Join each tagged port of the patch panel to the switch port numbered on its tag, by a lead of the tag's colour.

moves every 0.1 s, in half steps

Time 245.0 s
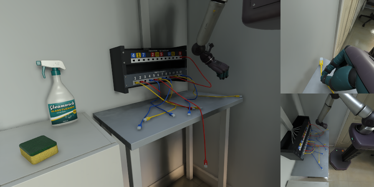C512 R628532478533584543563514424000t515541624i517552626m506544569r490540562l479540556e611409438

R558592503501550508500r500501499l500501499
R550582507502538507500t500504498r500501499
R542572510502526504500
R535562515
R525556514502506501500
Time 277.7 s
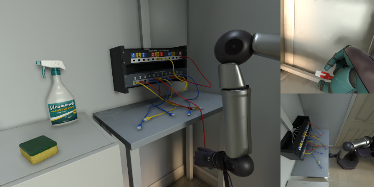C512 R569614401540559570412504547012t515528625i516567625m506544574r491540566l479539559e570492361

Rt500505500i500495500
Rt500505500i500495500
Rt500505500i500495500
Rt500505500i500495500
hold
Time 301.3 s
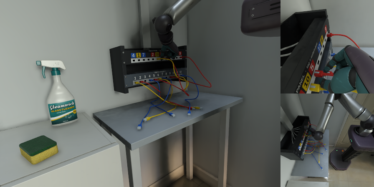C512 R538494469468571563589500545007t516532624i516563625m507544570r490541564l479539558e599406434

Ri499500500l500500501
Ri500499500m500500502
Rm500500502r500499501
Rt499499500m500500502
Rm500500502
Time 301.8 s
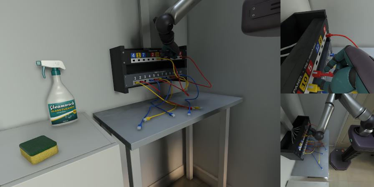C512 R539494468468571563589500545009t516529624i515564625m506544573r490540566l479539560e599405433

R505490491
R513472482
R525460463498494499500t499500500e532466488
R536458447497480497500t500501500
R544476435494462498500
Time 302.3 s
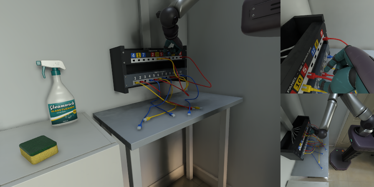C512 R543488462465572560586500550009t515529624i515564625m506544574r490540566l479539560e603401432

R548502430491446495500
R547530429491434492500t500499500i500502500
R544550429489426491500e581482486
R541562429491420489500e583496490
R538570430491418486500t500499500e583508493
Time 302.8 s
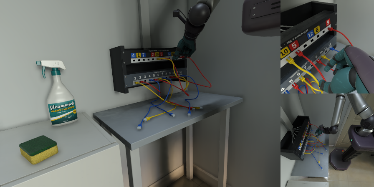C512 R550496448447577534554500584011t515529624i515565625m506544574r490540566l479539560e619394428

R535576430492416485500
R534580431493416486500
R530584433495416485500
R527586436498414485500
R524590439499414483500
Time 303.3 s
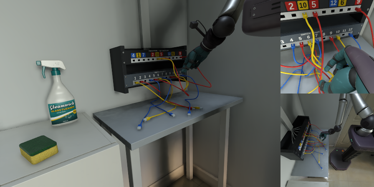C512 R556513434446584499498500600011t515528624i515565625m506544574r490540566l479539560e633400428

R523592443500416484500
R519594448502418486500e549566511
R514594454503420487500
R509594460505426488500
R505592467506432490500
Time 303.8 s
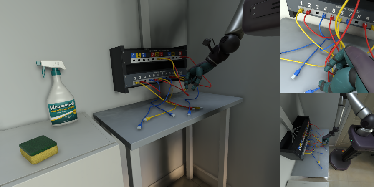C512 R560532423462589474446501584011t515528624i515565625m506544574r490540566l479539560e642412431

R501588472507444492500
R497580476505458494500
R496570480504474495500
R493562483
R494546489
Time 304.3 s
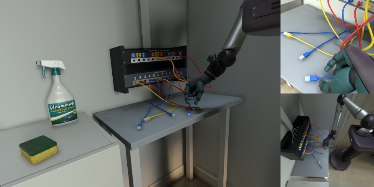C512 R560547419472591469428502569011t515528624i515565625m506544574r490540566l479539560e642427434

R495528493
hold
hold
hold
hold
R489508488500498500500t500499500
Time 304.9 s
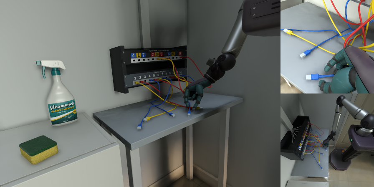C512 R559550418472591469428502569011t515528624i515565625m506544574r490540566l479539560e640430435

R480516477502496501500
R476526473
R482530478503496500500i500501500
R489528485
R495524493
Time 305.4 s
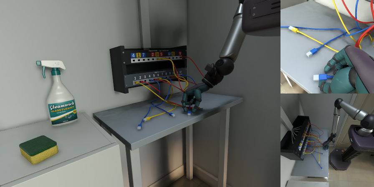C512 R556555415473591469426501567012t515527624i515566625m506544574r490540566l479539560e635436437

R498518496500500500500
R501514498
hold
R500506497
R500506497
Rt500504500i500496500
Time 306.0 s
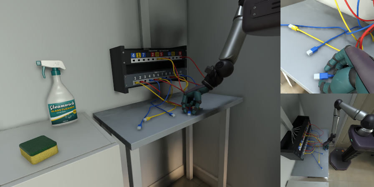C512 R555557415473591469426501567012t515528624i516566625m506544574r490540566l479539560e635438437

hold
Ri500496500
Rt499504500i500495500
Rt499504500i500494500
Ri500494500
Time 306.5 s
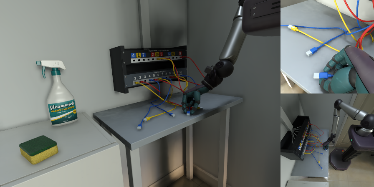C512 R555557415472591470426500567005t515533624i516563626m506544574r490540566l479539560e635438437

Rt499504500i500492499
Rt500504500i501491499
Rt500499500i501493499
Rt501508498i502488497m500500499r500500499l500500499
Rt501516495i503480493m500500497r500500497l500500497
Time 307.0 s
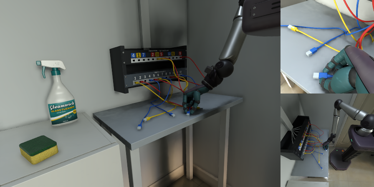C512 R555557415472591470426500567002t515534625i516559627m506544574r490540566l479539559e635438437

Rt502522492i504476490l501500497
R502506494m500500497r500500497
R504500495m500500497r500500497l501501498
R504494495m500500497l500500498
R504486498m500500497r500500497l500500498
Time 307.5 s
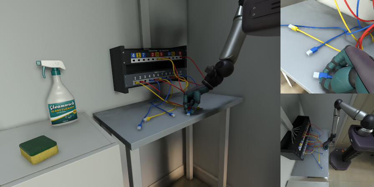C512 R556556415473591469426501567001t515535624i516558626m506544569r490540561l479540555e635438437

R503478500t501518494i503481493m500500497r500500497l500500498
R503474500t501512496i503486495m500500497l500501498
R503476500t500510497i502488496m500500497r500501497l500501498
Rm500500497l500501498
Rt501511497m500500497
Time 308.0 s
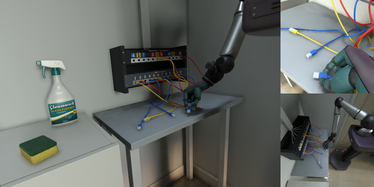C512 R556552415473591469426501567002t515534625i516558626m507544564r490541557l478541552e635433437

Rm500501498r500501499l500501499
R500498500
hold
Ri502489496r499502499
hold
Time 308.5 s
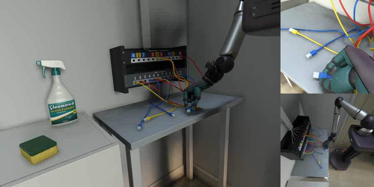C512 R556552415473591469426501567003t515534625i516558626m507545563r490542556l478542551e635433437

hold
R501500498e476490506
Re444478512
Re416464517
Re399462515
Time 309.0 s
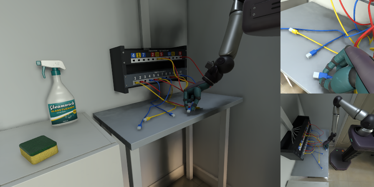C512 R556552415473591469426501567003t515534625i516558626m507545563r490543556l478542551e629430439

Re389462511
Re383466506
Re375470499
Re389476496
hold
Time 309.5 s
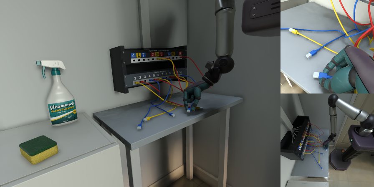C512 R556552415473591469426501567003t515534625i516558626m507545563r490543556l478542551e606424440

hold
hold
hold
hold
R519486506497504503500t501513496i502487496
R539474516495512506500t501516495i502485495
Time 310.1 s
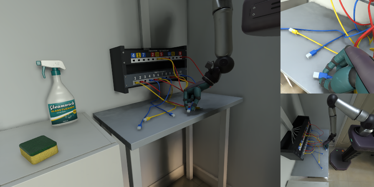C512 R556552415473591469426501567003t515534625i516558626m507545563r490543556l478542551e603423439

R567468533493526508500
R584470547496540507500i503484494
R591476557499552504500
R592480562500560500500
R582476561501564498500
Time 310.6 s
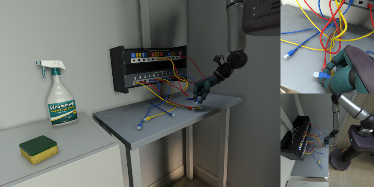C512 R571546425462589476447500585002t515534625i516558626m507545563r490543556l478542551e619418438

R569470561500566500500
R555460559500568500500t501517494i502483493
R539452556500570503500i502483494
R525442554500570506500t502516495i503484495
R513436552501570508500t502518493i503482493
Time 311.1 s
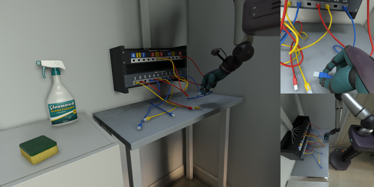C512 R581538438454588496492500600002t516535625i516558626m507545563r490543556l478542551e625411435

R503426548502570510500t501516495i503483494
R496422544502570513500t501515495
R487416539504570514500t501517494i503483493
R481410537505568515500
R472406532508568515500
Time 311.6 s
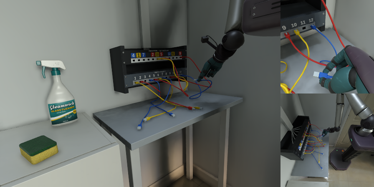C512 R580523449450584521539500592002t516535625i516558626m507545563r490543556l478542551e620399431

R464402532511568515500t502520493i504480492
R457398534512568513500t501517495i503483494
R451398537512566513500t501519493i502480492
R445402542511564509500t503522492i501477490
R439410545506558505500t503520492i504478491
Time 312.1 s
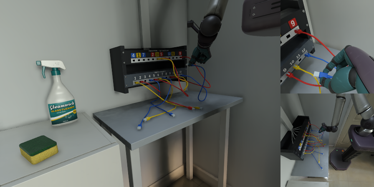C512 R571502458458577549576500565001t515535625i516558626m507545563r490543556l478542551e608386423

R435422547499550502500t502516494i503482493
R436436548494542498500t501514495i503484494
R442452548488534495500
R448468550484526494500e479510506
R456486547480516493500
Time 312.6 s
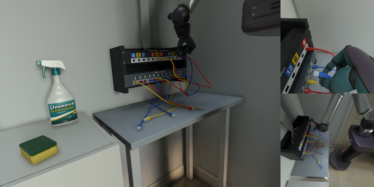C512 R560490468475579556591500541002t516535624i516558626m507545563r490543556l478542551e600381418

R466502545475508492500t501517495i503483494
R474510538475502492500t501519493i503480492
R479512532478500491500t500515495i502484494
R487508521
R494504510493500496500
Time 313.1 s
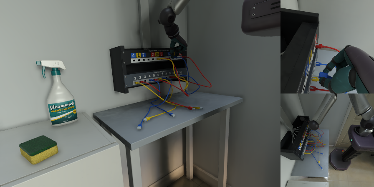C512 R554492475482588544593500537002t516535625i516558626m507545563r490543556l478542551e598386422

hold
hold
R503500500
hold
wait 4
R502500501500496500500
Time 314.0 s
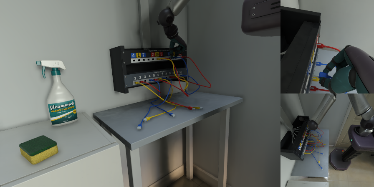C512 R554492476483589543593500537002t516535625i516558626m507545563r490543556l478542551e598387423

R500500503497492500500
R500500503497488500500
R500500503497488500500
R499500504
R499498504
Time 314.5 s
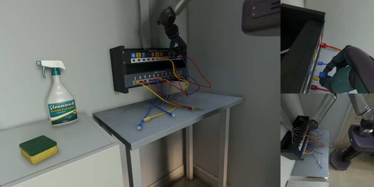C512 R553492477480589541590500543002t516535625i516558626m507545563r490543556l478542551e599386423

R499498504500498500500
hold
hold
hold
R500500500
R499500502
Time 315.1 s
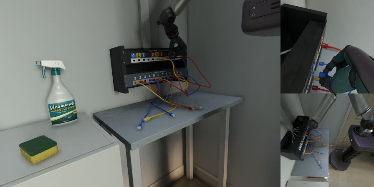C512 R553492478480589540590500544002t516535625i516558626m507545563r490543556l478542551e599386423

hold
R497498503
R497498503
R498498506
hold
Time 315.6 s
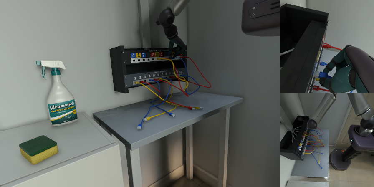C512 R552492478480589540590500544002t516535625i516558626m507545563r490543556l478542551e599387423

hold
Rt500515495i503483494
hold
hold
R497498503
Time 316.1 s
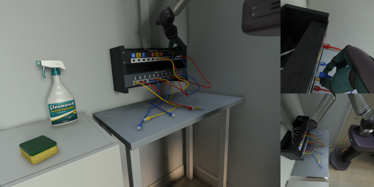C512 R552492479480589540590500544002t515535624i516558626m507545563r490543556l478542551e599387423

R493498508
R489498512t501514495
R490498515t501512496i502486495
R494500510t501504499i501495499
R497500503t502498500i500501500
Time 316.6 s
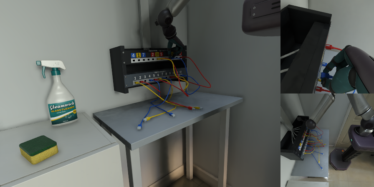C512 R551492481480589540590500544002t512535624i515559627m507545563r490543556l478542551e598388424

R503500497t503496501i500503500
R504500493t503494500i500506499m500500501
Ri499505499m500501503r500499502l500500503
R505498494503500500500t500498500i499502499m500499506r500498506l501498505
R505498494506500502500i500499500m500498508r500499505l500499503
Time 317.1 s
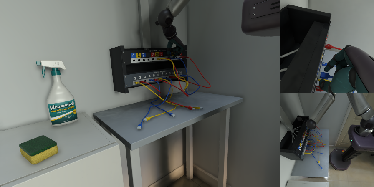C512 R551492480480589541590500544010t515529624i515565626m507545567r490541560l478541555e598388423

R506502490512500505500t500501500r500497504l501498505
R508504488516500509500m499501503r500498504
R508504485520498510500m500500502
R510504485522498511500m500500502l500500502
R510504485522498511500m500500502r500501501
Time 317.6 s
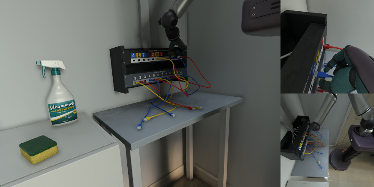C512 R552493478475582551590500545008t515530624i516563626m507544573r490539564l478539559e598387423

R509506484522500511500m500500502r500501501
R509506484522500511500r500501501
R509506487520500510500
R509504489519500509500r500500501
R507502492
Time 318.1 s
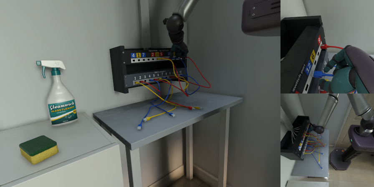C512 R553494476469572562589500545008t515530624i516563626m507544574r490540566l478539560e596387423

hold
hold
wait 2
Rt500505500i500494500
hold
Ri500493500
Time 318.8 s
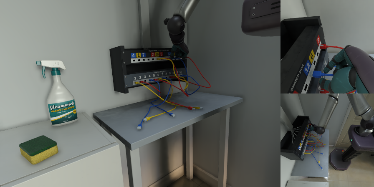C512 R553494476468571563589500545004t515533624i515561626m507544574r490540566l478539560e595388423

Rt500504500i501493499
Rt500504500i501493499
Rt500504500
Rt500506498i501493498
Rt501516494i503483493m500500497r500500498l501500498
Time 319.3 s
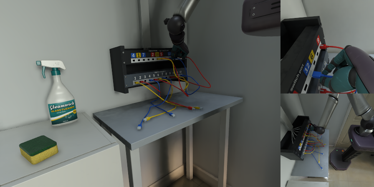C512 R553494476468571563589500545000t515536625i516555626m507544574r490540566l478539560e595388423

Rt503524490i505474488r500500497
Rt503526489i505473487m500500497l501500497
R499498502m500500497r500500497
R493496508t502527488i505473486m500500497r500500497l501500497
R487496512t503528487i506472485m500500497
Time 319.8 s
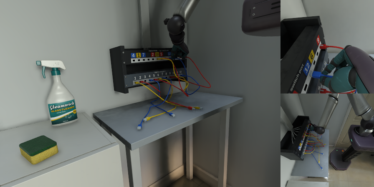C512 R553494476469571563590500545000t516537624i517553626m507544570r490540562l479539556e595388423

R481494518m500500497r500500497l500500498
R479494521i506471485m500500497l500500498
R478494526m500500497r500501497l500500498
R475494526
R476496524m500500497l500501498
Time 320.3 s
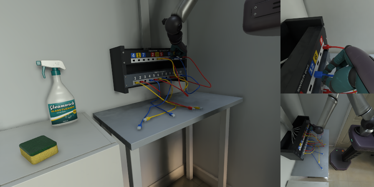C512 R552493478469572563590500544000t512540623i516555626m507544565r490540558l479539553e594389423

R475496526
Rt506525489m500501498r500501499
R481498521t506522490i506472486m500501500l500500501
R489500512t505509496i503485493m500499503r500500503l501499502e507504504
R497500503t503495501i500501498m500499506r499502505l500499504
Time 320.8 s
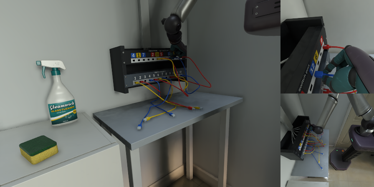C512 R551493478470572563590500543000t512541623i516556626m507544564r490541558l478540552e594389423

R507502495503496503500t503489502i499507499m500499509r500499507
R511500491t503488502i499507499r500499505l500500503
R511500491t503489502i499507500m499500505
Rt501497500r500500502l500500502
Ri500501500l500500502
